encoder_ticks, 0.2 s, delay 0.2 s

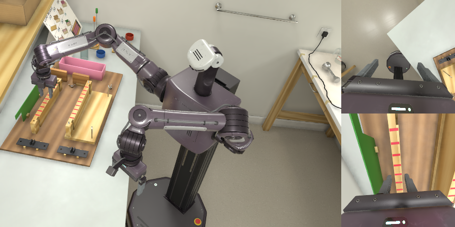R joints -21 115 -14 68 -64 35 43, 359 -682 117, 0 0 -100, -58 82 0, 36. L joints 143 6 -127 80 -74 57 154, 509 52 328, 0 0 -100, 0 -100 0, 110. Torso joints 731. Base. Camera 990 458 1280, -61 -38 -69, -65 74 17
1813,3361,1889,2823,1320,2448,2537,36,3678,2115,602,2955,1205,2694,3798,110,731,0,0,2048

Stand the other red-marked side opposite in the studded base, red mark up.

1817,3340,1888,2834,1336,2422,2546,36,3678,2115,602,2955,1205,2694,3798,110,731,0,0,2048
